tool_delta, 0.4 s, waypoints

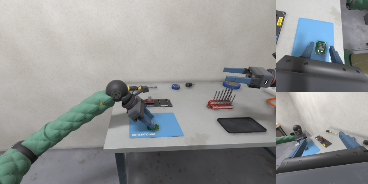R 387 178 478, -87 7 49, 49 0 87, 110. L 59 373 400, 69 72 -5, -8 0 -100, 52. Camera 416, 0 49 87, 100 0 0

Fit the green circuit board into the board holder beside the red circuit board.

R500500500500500500500 L499500505500500500500
